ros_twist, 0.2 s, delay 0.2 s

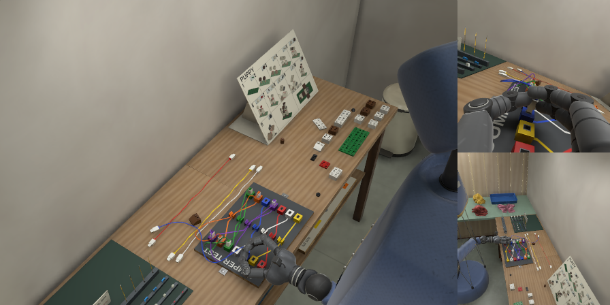R 567 -103 66, 99 11 -10, 14 -93 33, 0, tips 0 -14 159, 15 -1 154, -15 14 163. Base. Camera -80 654 1445, 49 -52 -69, -73 -68 -1

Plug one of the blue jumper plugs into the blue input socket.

twist: {linear: {x: 0.001, y: 0.000, z: -0.010}, angular: {x: 0.00, y: 0.00, z: 0.00}}
gripper: {position: 0.000}
thumb: {thumb_x: 0.000, thumb_y: 0.000, thumb_z: 0.000}
index: {index_x: 0.000, index_y: 0.000, index_z: 0.000}
middle: {middle_x: 0.000, middle_y: 0.000, middle_z: 0.000}
cmd_vel: {linear: {x: 0.000, y: 0.000}, angular: {z: 0.00}}
